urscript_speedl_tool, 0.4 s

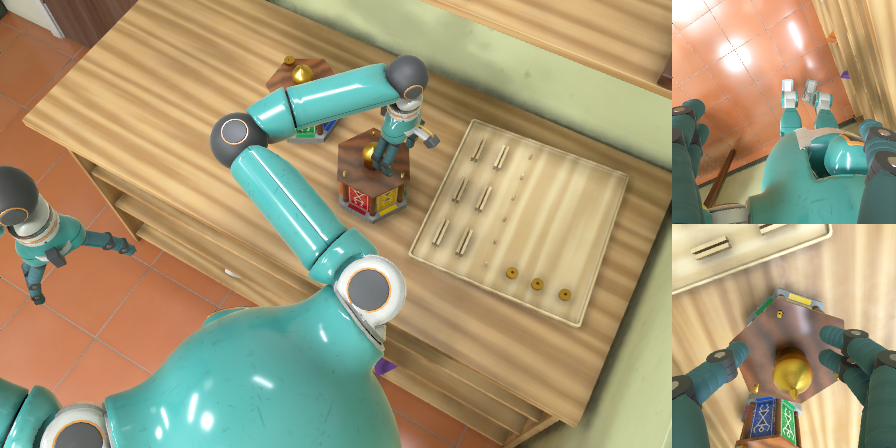R 90 1061 688, -1 100 -1, -65 -1 -76, 60, tips 0 -39 145, 12 38 147, -12 38 147. L -421 881 372, 0 100 0, 88 0 47, 126, tips 0 75 145, 12 -74 147, -12 -74 147. Base. Camera 1257, -3 89 45, 100 3 0

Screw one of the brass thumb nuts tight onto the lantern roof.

speedl(in_tool([0.171, -0.014, 0.089, 0.03, 0.01, -0.58]), a=5) # right
rq_move(133) # right
set_thumb([0.000, 0.000, 0.000]) # right
set_index([0.000, 0.000, 0.000]) # right
set_middle([0.000, 0.000, 0.000]) # right
speedl(in_tool([0.000, 0.000, 0.000, 0.00, 0.00, 0.00]), a=5) # left
rq_move(0) # left
set_thumb([0.000, 0.000, 0.000]) # left
set_index([0.000, 0.000, 0.000]) # left
set_middle([0.000, 0.000, 0.000]) # left
set_base([0.000, 0.000, 0.000])
